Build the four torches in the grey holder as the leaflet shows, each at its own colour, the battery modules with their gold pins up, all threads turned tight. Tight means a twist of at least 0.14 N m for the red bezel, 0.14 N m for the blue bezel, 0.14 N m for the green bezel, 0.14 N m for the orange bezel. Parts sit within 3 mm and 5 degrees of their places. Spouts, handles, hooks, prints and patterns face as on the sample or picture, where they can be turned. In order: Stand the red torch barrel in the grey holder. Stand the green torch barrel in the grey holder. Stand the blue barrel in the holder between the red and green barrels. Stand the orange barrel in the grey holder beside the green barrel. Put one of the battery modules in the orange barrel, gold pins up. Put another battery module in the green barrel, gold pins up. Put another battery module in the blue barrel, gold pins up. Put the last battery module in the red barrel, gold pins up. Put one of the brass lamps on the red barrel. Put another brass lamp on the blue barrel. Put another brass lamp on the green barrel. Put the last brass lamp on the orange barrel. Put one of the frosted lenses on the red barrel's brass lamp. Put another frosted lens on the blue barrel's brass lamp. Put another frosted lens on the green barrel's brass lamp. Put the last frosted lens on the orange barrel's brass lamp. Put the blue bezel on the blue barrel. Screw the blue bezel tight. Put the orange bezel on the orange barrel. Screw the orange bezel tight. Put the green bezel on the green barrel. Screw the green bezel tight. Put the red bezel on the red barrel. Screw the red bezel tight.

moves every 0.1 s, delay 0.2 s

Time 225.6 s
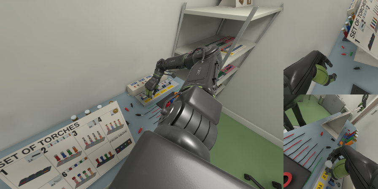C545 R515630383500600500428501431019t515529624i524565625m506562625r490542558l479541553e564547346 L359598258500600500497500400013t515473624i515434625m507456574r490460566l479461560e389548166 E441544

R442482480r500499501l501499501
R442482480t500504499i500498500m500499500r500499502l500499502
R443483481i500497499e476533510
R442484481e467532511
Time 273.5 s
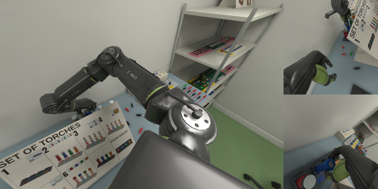C544 R420626342500600500537500593041t514518624i523575625m506574625r490541558l478540553e474546341 L360598258500600500497500400013t515473624i515434625m507456574r490460566l479461560e390547166 E441544

R501499500499450500500e539499522
R500498499499451501500r500500502
R500498500499459501500r500500502l500500502
R500498500500470500500e528509512
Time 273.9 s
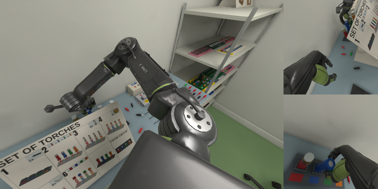C544 R420625343501600500461500592042t515518624i523575625m506575625r490541561l478540555e489541349 L360598258500600500497500400013t515473624i515434625m507456574r490460566l479461560e390547166 E441544

R500499500500483500500r500500502l500500502
Rr500500502l500500502
hold
Rr500500502
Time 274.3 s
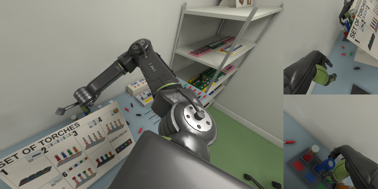C545 R419624343500600500429500571042t515518624i523575625m506575625r490541563l478540557e500543354 L360598258500600500497500400013t515473624i515434625m507456574r490460566l479461560e389547166 E441544

Rr500499502l501499501
hold
hold
R501499499
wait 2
Rt500505500i500496500m501495500
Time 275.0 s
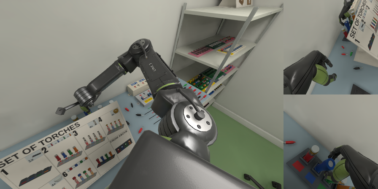C544 R419624343500600500430500571042t515518624i523575625m506575625r490540566l479539559e501543354 L360598258500600500497500400013t515473624i515434625m507456574r490460566l479461560e389547166 E441544

hold
Ri500495500m500495500
Rt500499500i501500500m499500500
Rt501509498i500496499m500496499r500500499l500500499
R501499500500503500500t502522495i499490498m500491497r500500497l500500497
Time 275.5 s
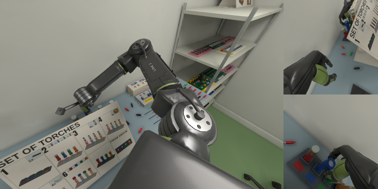C544 R419624343500600500430500571034t515522624i523571625m507570625r490540566l479539559e501543354 L360598258500600500497500400013t515473624i515434625m507456574r490460566l479461560e389547166 E441544

R501499500500514500500t503530490i498485496m500486495
R501499499500526500500t503526491i498486496m499488495r500500497l501501497
R502500499501537500500t503524493m499487496r500500497
R502500499501545500500t502520494i498488497m500489496l501501498
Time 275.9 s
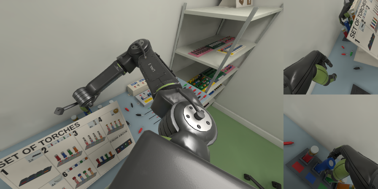C545 R419624343500600500436500577029t515525624i524570625m506569625r490540563l479539557e499544354 L360598258500600500497500400013t515473624i515434625m507456574r490460566l479461560e389547166 E441544

R502500499501548500500t502518495i499490498m500491497r500500497l500500498
R502500500501549500500t502514497i499492499m500494498l500500498
R502500500501548500500t502512498i499494499m500495499r499501497l500500498
R501500499501548500500t502509498i499495499m500497499l500501498
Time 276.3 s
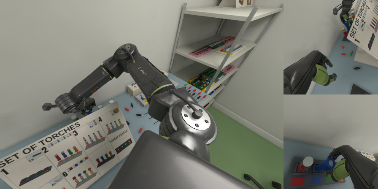C544 R419625343500600500495500600029t515525624i524570625m506568625r491540560l479540554e485547349 L360598258500600500497500400013t515473624i515434625m507456574r490460566l479461560e390547166 E441544

R501500499500548500500t502508498i499496499e473508480 Le499501503
R502500500500547500500t502507499m500498499r500501499l500501499e476504480
R501499500501538500500t502508499m500497499r500502499e480500482
R501499500500528500500t502512498i499494499m500496499
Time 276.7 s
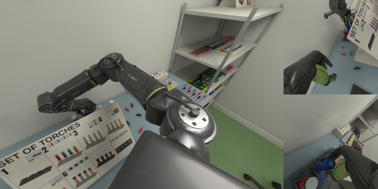C544 R420625342500600500564500577030t514524624i524570625m506568625r490541557l479541552e473552341 L360598258500600500497500400013t515473624i515434625m507456574r490460566l479461560e390547166 E441544

R501499501500516500500t503513497
Rt502508498i499495499m500497499r500501499
hold
Rt502507499i499496499m500498500
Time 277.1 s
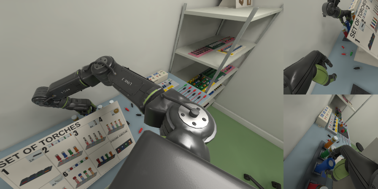C544 R420625342500600500591500542030t514524624i524570625m506568625r490543556l478542551e468552336 L360598258500600500497500400013t515473624i515434625m507456574r490460566l479461560e390548166 E441544

hold
Rt502509499i500495499m500497499
Rt501505499i500498499m500499499
Rt500500499i499500500m500500499
R502500500500496501500t500498500i500502500m500502500
R502499500500491500500t500496500i500504500m500504500
R502499501500481500500t500496500i500504500m500505500
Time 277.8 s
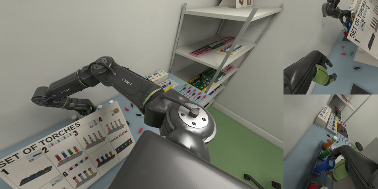C544 R420625342500600500591500542031t514523624i524570625m506568624r490543556l478542551e467552336 L360598258500600500497500400013t515473624i515434625m507456574r490460566l479461560e390548166 E441544

R502499501500468500500m500503500
R502499500499460500500t500499500m500503500r500499502l500499501
R502498500499457500500t501500500i500501500r500496503l500498504e515483511
R502499501500457500500r500499505l500499503
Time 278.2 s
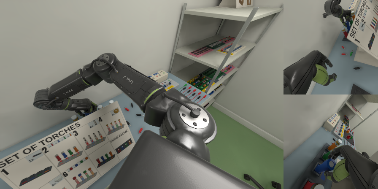C544 R420625342500600500574500567040t514518624i523574625m506573624r490543556l478542551e470550338 L360598258500600500497500400013t515473624i515434625m507456574r490460566l479461560e390548166 E441544

R501499501500458500500r500499504l501499505
R501499501499462500500m500501501
R501499501499470500500t500500501r500500502l501499504
R501499500500481501500r500500502l500500502
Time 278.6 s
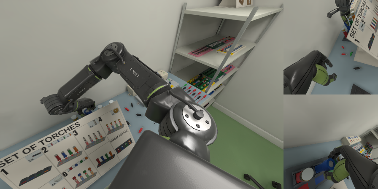C544 R420625342500600501518499598042t515518624i523575625m506575625r490541561l478540555e478542344 L360598258500600500497500400013t515473624i515434625m507456574r490460566l479461560e390547166 E441544

R501499500500492500500r500500502l500500502
R501499500r500500502
Rr500500502
Rr500500502
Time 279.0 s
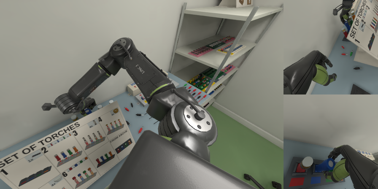C545 R419625342500600500486500599042t515518625i523575625m506576625r490540564l479539559e484540347 L360598258500600500497500400013t515473624i515434625m507456574r490460566l479461560e389547166 E441544

Rt500506500i500490500m500490500
R501498499
Rt500506500i500495500m500494500
R500499500t501508498i500497499m500498499
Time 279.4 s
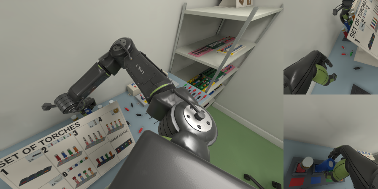C544 R420625343501600500487500599038t515520625i523573625m506573626r490540566l479539560e485540347 L360598258500600500497500400013t515473624i515434625m507456574r490460566l479461560e390547166 E441544

R500499500t502524493i499490497m500491496r500500498l500500498
R501499500500501501500t504536486i498482494m500484492r500500497l501500497
R501498499500506501500t504532488m500485493r500500497
R501498499500514500500t503523493i498485496m500490496r500500497l501501497
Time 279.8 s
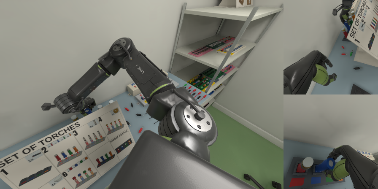C544 R419624342501600500487500599029t515524624i524570625m506567625r490540566l479539559e484541347 L360598258500600500497500400013t515473624i515434625m507456574r490460566l479461560e390547166 E441544

R501499499500523500500t503522493i497486496r500500497
R502499499501530500500t503521494m499491497r500500497l500500498
R502499499501534500500t504520495i498488497m499492497r500500497l500500498
R501499499500535500500t504519495l500500498
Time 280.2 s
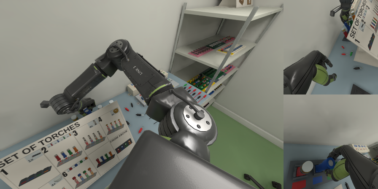C544 R419625342500600500508500600028t514525624i525569625m506567625r490540561l479540555e480542345 L360598258500600500497500400013t515473624i515434625m507456574r490460566l479461560e390547166 E441544

R501499500500535500500t504518495i498489497m500493497r500501497l500501498
R502499500501535500500l500501498
R502499500501535500500
R502499500500535500500t505521494i498487497m500492497r499501499l500501499
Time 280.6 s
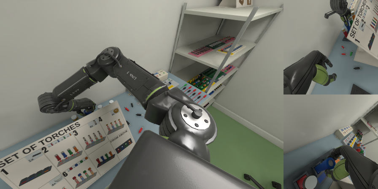C544 R420625342500600500557500582028t514525624i524569625m505566624r490541558l479540553e473547340 L360598258500600500497500400013t515473624i515434625m507456574r490460566l479461560e390547166 E441544

R501499500500532500500t507525492i498485496m500490497
R501499500500525500500t509528490i498484495m500488496r499501499
R501499500500517500500t511529490i497484495r500501499
Rt512528491
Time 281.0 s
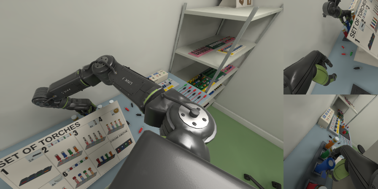C544 R420625342500600500590500543027t510525624i524568625m506566624r490542556l478542551e468552336 L360598258500600500497500400013t515473624i515434625m507456574r490460566l479461560e390547166 E441544

Rt512526491m500490496
Rt513524492i497485495m500491496r500501500
Rt509521493i498487496m500497498
Rt508520494i497485496m500498499
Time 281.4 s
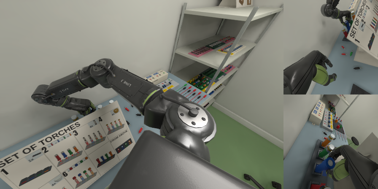C544 R420625342501600500596499530024t513526624i524569625m506562623r490543556l478542551e467554335 L360598258500600500497500400013t515473624i515434625m507456574r490460566l479461560e390547166 E441544

Rt507518495m500498500
Rt506514497i498488497m500498500
Rt502505499i500496499m500499500
Rt500499500i501501500m500501500
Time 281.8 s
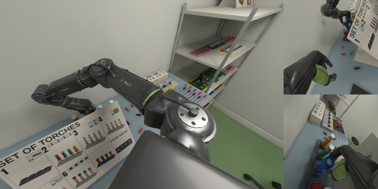C544 R420625342500600500595500530024t514527623i524570625m506563623r490543556l478542551e467554335 L360598258500600500497500400013t515473624i515434625m507456574r490460566l479461560e390547166 E441544

R502500500500500501500t500497500i500503500m500503500
Rt500496500i500505500m500505500
R502499500500499500500t501493500i500507500m500510501r500498503l501498502
Ri500502500r500499503l501497503
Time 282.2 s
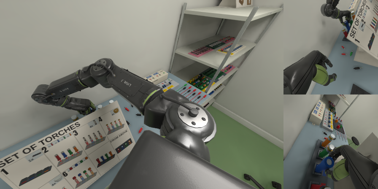C544 R420625342500600500595500530028t514524624i525572625m506564624r490543556l478542551e467554335 L360598258500600500497500400013t515473624i515434625m507456574r490460566l479461560e390547166 E441544

R502498500500496500500m500506501r500498506l500498505
R502498500500491500500t501499501i499498500r500500504
R502499500500481500500r500500502l500500503e502492502
R502499500500473500500m500501500r500500502
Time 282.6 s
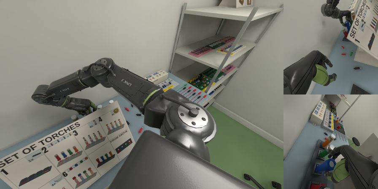C544 R420625342500600500594500533042t515518624i524576625m506574625r490541560l479539555e467553335 L360598258500600500497500400013t515473624i515434625m507456574r490460566l479461560e390547166 E441544

R501498500500475500500l501500502
R501499500500481500500r500500502
R501499500500489500500r500500502l500500502
Rl500500501
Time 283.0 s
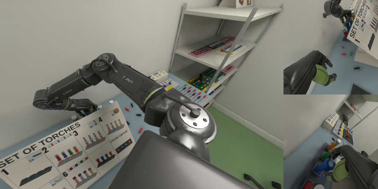C544 R420625342500600501578499562042t515518625i524575625m506575625r490541563l479539558e469550337 L360598258500600500497500400013t515473624i515434625m507456574r490460566l479461560e390548166 E441544

Rr500499501
Rr500499501
R502499500t500506500i500495500m500495501
Rm500490501
Rt500506500i500495500m500495500
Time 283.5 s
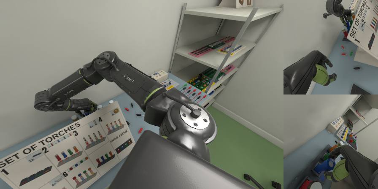C544 R420625342500600501572499569042t515518625i524575625m506575625r490540566l479539559e470549338 L360598258500600500497500400013t515473624i515434625m507456574r490460566l479461560e390548166 E441544

Rt500499500i500495500m500495500
Rt500502499i500499500m500498499
R501499500t501518496i499493498m500491497r500500499l500500499
R501499500500502500500t503534489i498487496m500486494r500500497l501500497
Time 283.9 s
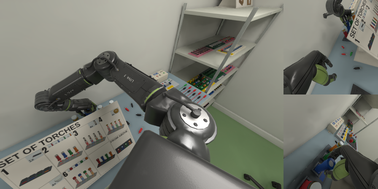C544 R420625342500600501572499569032t515522625i524570626m506569626r490540566l479539559e470549338 L360598258500600500497500400013t515473624i515434625m507456574r490460566l479461560e390548166 E441544

R501499500500507500500t504540484i498482494m500481492
R502499500500513501500t504537485r500500497l501501497
R502499500500519501500t504536486m499481492r500500497
R501499500500523500500t505533487i497484495m498482492r500500497l500500498
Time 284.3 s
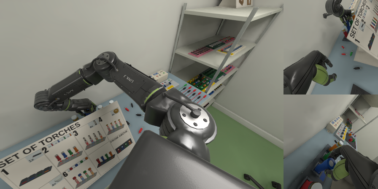C544 R420625342500600500575499566028t515525624i524569625m506567625r490540563l479539557e470549338 L360598258500600500497500400013t515473624i515434625m507456574r490460566l479461560e390548166 E441544

R501499499500521500500t508529490i497487497m498484494r500500497l500500498
R502499499500515500500t510524493i498490497m500487495r500500497l500500498
R502499500500508500500t510520494i498490497m500489496l500501498
Rt511517496i498492498m500491497r500501498l500501498
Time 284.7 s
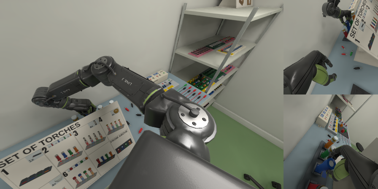C544 R420625342500600500591500541027t510525624i524568625m505567625r490540560l479539554e467553335 L360598258500600500497500400013t515473624i515434625m507456574r490460566l479461560e390547166 E441544

Rt511516496m499492497
Rt512517496m500491497l500501499
Rt509514497i498493499m500493498
Rt502505499i499497499m500498499
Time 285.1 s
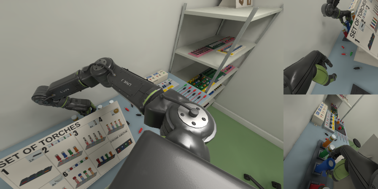C544 R420625342500600500594500534028t511524624i524568625m506566625r491541557l479541552e467553335 L360598258500600500497500400013t515473624i515434625m507456574r490460566l479461560e390548166 E441544

Rt496498500i500500499m500504501l500499501
Rt496496500i501502500m500507501
Rt498495500i501504500m500508501
R502499500500499500500t502493500i500507500m500509500r500500503l501499503
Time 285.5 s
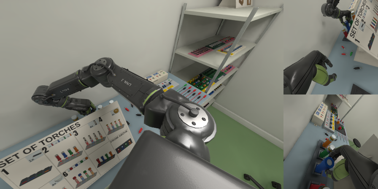C544 R420625342500600500594500534028t513524624i524570625m506565625r491541557l478541552e467553335 L360598258500600500497500400013t515473624i515434625m507456574r490460566l479461560e390548166 E441544

R502499500500498500500t503496500i499504500m500506500r500499504l501499504
R502499500500493501500t503499500i499501500r499501505l500500502
R501498500500487501500r499500505l500500502
R501498500500480500500t501501500r500500504l500500502
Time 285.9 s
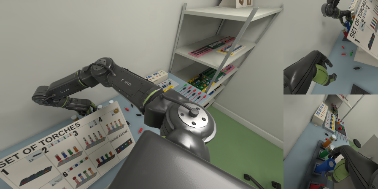C544 R420625342500600500593499536043t513517624i524576625m506575625r491540560l479539555e467553335 L360598258500600500497500400013t515473624i515434625m507456574r490460566l479461560e390548166 E441544

R501498500500477500500r500499503
R502499500500484500500t501500500l500500502
Rr500500501
Rl500500502
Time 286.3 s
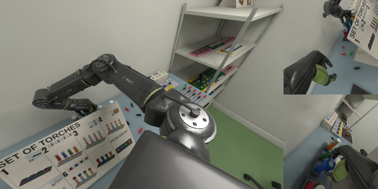C544 R420625342500600500580500560042t514518624i524576625m506576625r490540565l478539557e469550337 L360598258500600500497500400013t515473624i515434625m507456574r490460566l479461560e390548166 E441544

Rl501500501
Rt500505500i500494500m500494500
Rt500503500i500498500m500498500
R501499500t501516497i499493499m500492498r500500498l500500499
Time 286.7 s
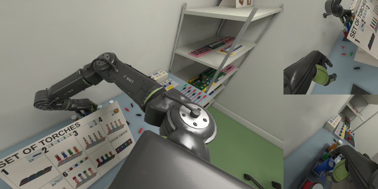C544 R420625342500600501577500563042t515518624i524576625m506576625r490540566l478539559e470550338 L360598258500600500497500400013t515473624i515434625m507456574r490460566l479461560e390548166 E441544

Rt500503500i500495500m500495500r499500500l500500501
Rt500497500i500501500m500499500l500500501
Rt501513497i499493498m500494498r500500499l500500499
R501499500500502500500t503531490i498487496m500489495r501500497l500500497
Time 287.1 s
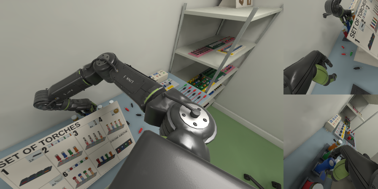C544 R420625342500600501577500563031t515524624i524571625m506570625r490540565l479539559e470550338 L360598258500600500497500400013t515473624i515434625m507456574r490460566l479461560e390548166 E441544

R501499500500507500500t505540484i498481494m500483493l501500497
R502499500500513500500i498481494r500500497l501501497
R502499500500519500500t505538484i498479494m499481493r500500497
R502499500500523500500t507538484r500500497l500500498
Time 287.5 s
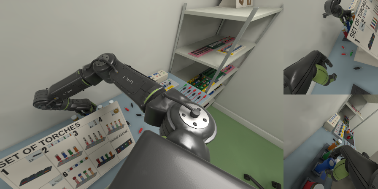C544 R419625342500600501580500560028t514526623i524570625m506569624r490540563l479539557e469550337 L360598258500600500497500400013t515473624i515434625m507456574r490460566l479461560e390548166 E441544

R502499500500520500500t509537484i497481494r500500497l500500498
R502500499500515500500t511534487i496483495m499484494l500500498
R503500499500509500500t513530490i496486496m499486495r500501497l500501498
Rt514526492i496488497m500488496l500501498
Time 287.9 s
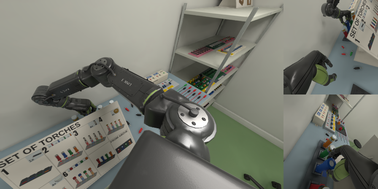C544 R420625342500600500594500533026t508526623i526568625m506569625r490540560l479540554e467554335 L360598258500600500497500400013t515473624i515434625m507456574r490460566l479461560e390547166 E441544

Rt514524493i496489497m500490496
Rt513522494i497489497m500491497r499501499l500501499
Rt509516496i498492498m500494498
Rt502506499i500497499m500498499r500501500
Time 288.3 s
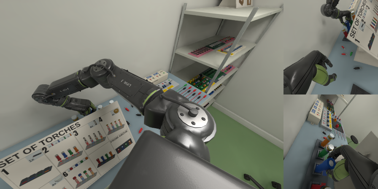C544 R420625342500600500596500526028t510526624i525569625m506568625r491541557l478541552e467554335 L360598258500600500497500400013t515473624i515434625m507456574r490460566l479461560e390547166 E441544

Rt499499500i500501500m500501500r501499501l500499501
Rt499498500i500503500m500503500
Rt500496499i500505500m500505500
Rt503492500i500508500m500508500r500499502l501498502
R501497500t504493500i499504500m500505500r499501505l501498503
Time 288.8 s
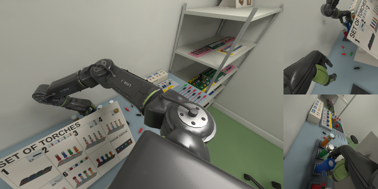C544 R420625342500600500597500526032t510523624i525571625m506569625r491541557l478541552e467555335 L360598258500600500497500400013t515473624i515434625m507456574r490460566l479461560e390548166 E441544

R501488500t504497501r499500505l501499505e498489497 Le499501503
R501479500500499501500t502500501m500500501r500499503l500500504e499480498
R502481500500494500500r500499503e500484499
R503487500500488500500t501501500l500500502e501489501
